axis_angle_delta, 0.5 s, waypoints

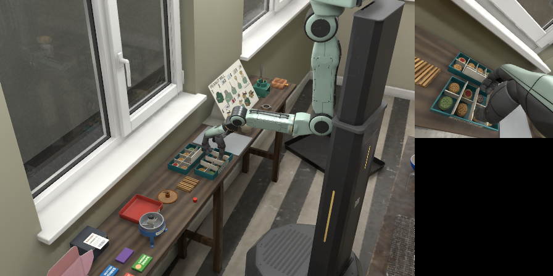R 463 125 76, -2 0 -100, 100 -5 -2, 50, tips 19 22 149, 31 91 150, 8 91 150, -13 49 79. Camera -584 1530 1321, 51 -66 -55, -79 -61 -1

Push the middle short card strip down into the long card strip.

position: 0.0 0.0 -0.7; rotation: -0.11 -0.23 0.97 0.8; gripper: 5.0; thumb: 0.0 0.0 0.0; index: 0.0 0.0 0.0; middle: 0.0 0.0 0.0; ring: 0.0 -0.1 0.1
